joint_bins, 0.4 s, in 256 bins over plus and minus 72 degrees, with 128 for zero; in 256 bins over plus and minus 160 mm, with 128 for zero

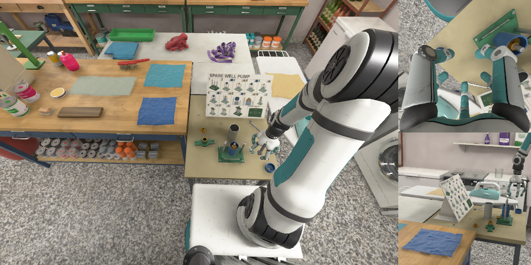R joints 20 22 135 1 24 -21, 399 -120 179, -1 1 -100, 100 0 -1, 74, tips 0 -45 147, 43 -14 146, 26 37 146, -27 37 147, -44 -14 147. Torso joints 865. Base. Camera 11 189 938, 54 2 -84, 3 -100 0

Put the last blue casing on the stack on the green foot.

147 144 124 129 115 107 120 128 128 128 128 128 128 128 128 128 128 128 128 129 128 128 128 128 128 128
